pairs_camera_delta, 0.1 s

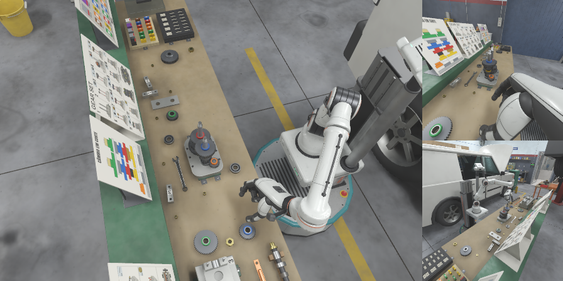R 128 236 1161, -47 53 70, -21 -84 50, 48, tips 22 19 177, 22 114 178, 9 62 106, -14 57 94, -30 56 85. Base. Camera 2060, 1 -52 -85

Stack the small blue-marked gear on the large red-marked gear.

position x=+22 y=+48 z=-8 rotation rx=-0.4 ry=-2.2 rz=-4.2 grip=+1 thumb thumb_x=+0 thumb_y=+0 thumb_z=+0 index index_x=+0 index_y=+0 index_z=+0 middle middle_x=+0 middle_y=+0 middle_z=+0 ring ring_x=+0 ring_y=+0 ring_z=+0 little little_x=+0 little_y=+0 little_z=+0 | base forward=+0 left=+0 turn_left=+0.0
